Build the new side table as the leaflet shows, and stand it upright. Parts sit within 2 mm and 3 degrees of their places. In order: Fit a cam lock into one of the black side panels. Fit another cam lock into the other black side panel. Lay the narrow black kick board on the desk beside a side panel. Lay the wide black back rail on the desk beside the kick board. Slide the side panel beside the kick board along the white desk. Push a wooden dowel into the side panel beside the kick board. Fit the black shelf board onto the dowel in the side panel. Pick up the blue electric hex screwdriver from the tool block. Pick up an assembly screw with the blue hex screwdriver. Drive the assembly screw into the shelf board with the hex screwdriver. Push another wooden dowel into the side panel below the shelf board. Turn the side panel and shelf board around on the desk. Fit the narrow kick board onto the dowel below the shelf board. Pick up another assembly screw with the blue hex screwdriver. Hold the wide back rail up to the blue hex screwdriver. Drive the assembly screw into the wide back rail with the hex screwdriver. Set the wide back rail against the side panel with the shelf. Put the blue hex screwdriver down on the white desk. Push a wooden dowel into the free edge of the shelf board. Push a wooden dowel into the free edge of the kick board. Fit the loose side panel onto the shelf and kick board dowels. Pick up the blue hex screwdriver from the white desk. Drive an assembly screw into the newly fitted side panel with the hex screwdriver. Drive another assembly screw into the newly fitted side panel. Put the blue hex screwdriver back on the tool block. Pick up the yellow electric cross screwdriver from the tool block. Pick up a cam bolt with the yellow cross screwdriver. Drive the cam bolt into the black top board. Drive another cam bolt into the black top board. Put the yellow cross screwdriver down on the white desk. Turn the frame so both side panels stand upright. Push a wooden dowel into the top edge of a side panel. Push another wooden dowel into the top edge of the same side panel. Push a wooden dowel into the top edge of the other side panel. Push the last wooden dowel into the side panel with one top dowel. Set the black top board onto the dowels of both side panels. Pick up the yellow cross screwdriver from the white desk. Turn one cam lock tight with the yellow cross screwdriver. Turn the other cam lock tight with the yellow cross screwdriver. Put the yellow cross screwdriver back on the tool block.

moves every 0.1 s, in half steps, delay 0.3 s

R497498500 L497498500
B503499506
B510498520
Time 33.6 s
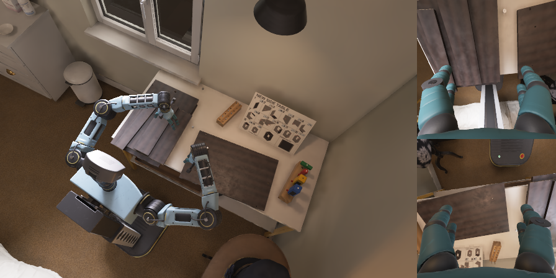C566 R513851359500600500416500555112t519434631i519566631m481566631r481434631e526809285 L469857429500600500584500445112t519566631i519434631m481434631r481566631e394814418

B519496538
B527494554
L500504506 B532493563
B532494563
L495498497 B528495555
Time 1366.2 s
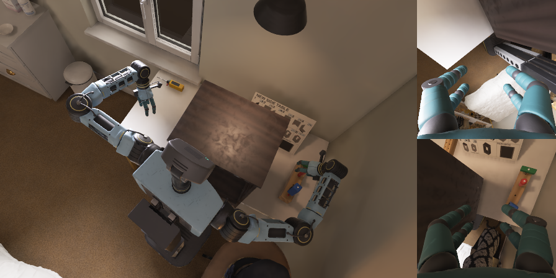C566 R646818345482594527595524480050t518467631i519533631m481533631r481467631e611778269 L448806420503595470545472415064t519540631i519460631m481460631r481540631e394743379

R536582465471476478500 L495594603517532514500
R526570468475480482500 L498594603519530513500
R516560476483484489500 L504594604519530513500
R507554484 L506594604519528513500
R504540492 L510590602516526513500
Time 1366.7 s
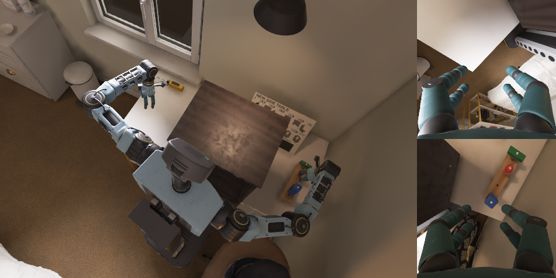C566 R657838339496600506600504494050t518467631i519533631m481533631r481467631e610781276 L445825442487597481527485405064t519540631i519460631m481460631r481540631e402758392

R499524496 L510586596515524511500
L511572582513522510500
L510558565512518508500
L506536542511512507500
L504520520
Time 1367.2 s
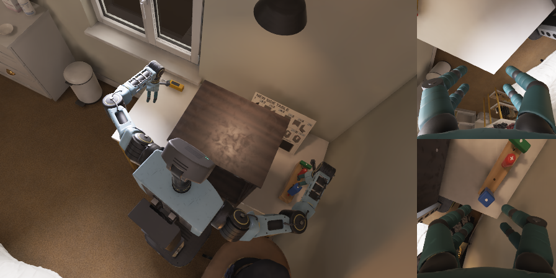C566 R659847337500600500600500500050t518467631i519533631m481533631r481467631e609784279 L446844463478597493510495401064t519540631i519460631m481460631r481540631e417777402

hold
hold
hold
hold
hold
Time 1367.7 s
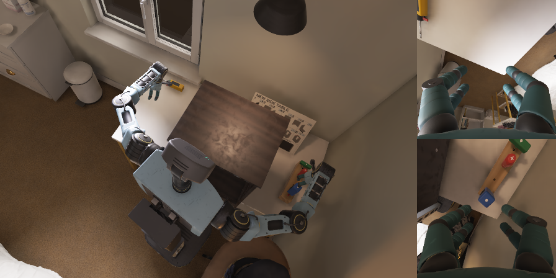C566 R659847337500600500600500500050t518467631i519533631m481533631r481467631e609784278 L447850471474597499503499400064t519540631i519460631m481460631r481540631e425782404

hold
R500500497 L500498500
hold
hold
L500500497
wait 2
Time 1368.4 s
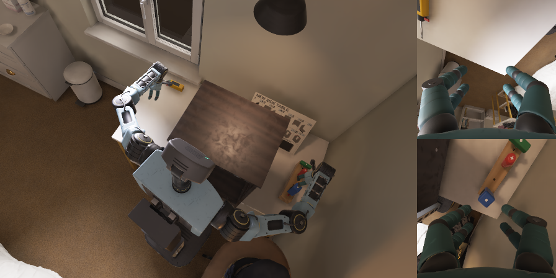C566 R659847337500600500600500500050t518467631i519533631m481533631r481467631e609784279 L447850471474597499503500400064t519540631i519460631m481460631r481540631e426782405

hold
L500500497
R499510498e502506506 L500510497e505508503
R499528498e502524506 L500528497e504524505
R500548497e502542506 L499548498e505544503
R500562497e500556506 L499560498e507558502
R500566497e498560507 L499566498e508564501
R497562497e498560507 L499562496e506560500
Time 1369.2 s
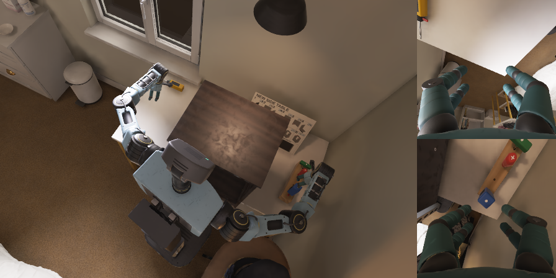C566 R659850337500600500600500500050t518467631i519533631m481533631r481467631e609785279 L447853471474597499503500400064t519540631i519460631m481460631r481540631e426783405

R497552497e500554506 L499552496e504556502
R497534497e501544502 L499534496e501544502
hold
hold
hold
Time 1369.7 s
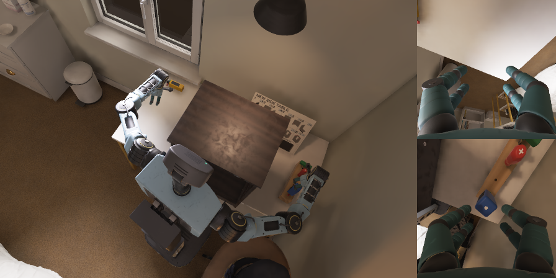C566 R659863337500600500600500500050t518467631i519533631m481533631r481467631e609797279 L447866471474597499503500400064t519540631i519460631m481460631r481540631e426795405

hold
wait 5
R499512498
R499526498
R499536498
R499538498
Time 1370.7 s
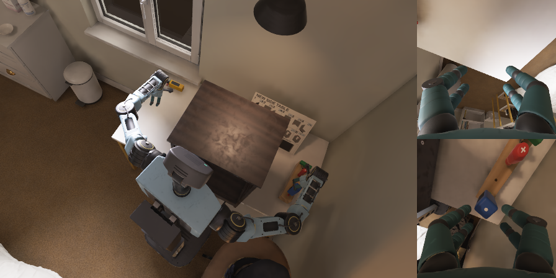C566 R659864337500600500600500500050t518467631i519533631m481533631r481467631e609800279 L447867471474597499503500400064t519540631i519460631m481460631r481540631e426798405

R497534497
R497530497
R497524497
R497522497
R499520498
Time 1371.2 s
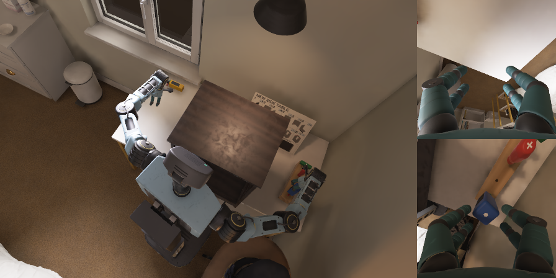C566 R659870337500600500600500499050t518467631i519533631m481533631r481467631e608802281 L447867471474597499503500400064t519540631i519460631m481460631r481540631e426798405

R499520496
R499514498
hold
hold
hold
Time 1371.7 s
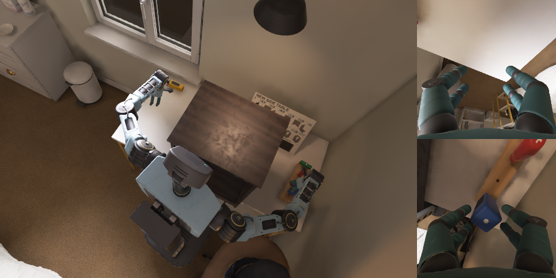C566 R659875337500600500600500500050t518467631i519533631m481533631r481467631e607804282 L447867471474597499503500400064t519540631i519460631m481460631r481540631e426798405

Rt500505500i500495500m500495500r500505500
hold
Rt500506500i500495500m500495500r500506500
Rt500506500i500495500m500495500r500506500
Rt500506500i500495500m500495500r500506500
Rt500506500i500495500m500495500r500506500
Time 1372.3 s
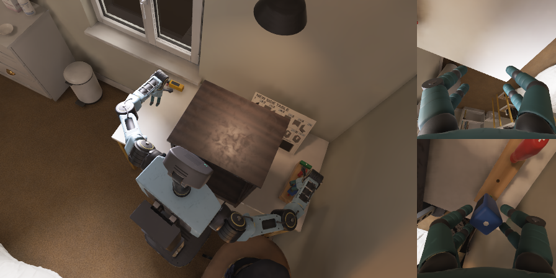C566 R659876337500600500600500500044t518470632i519530631m481530631r481470631e607804283 L447867471474597499503500400064t519540631i519460631m481460631r481540631e426798405

Rt500506500i500495500m500494500r500506500
Rt500506500i500495500m500495500r500506500
Rt500506500i500495500m500494500r500506500
Rt500502499i500499499m500498499r500502499
Rt500506497i500491497m500490497r500509497
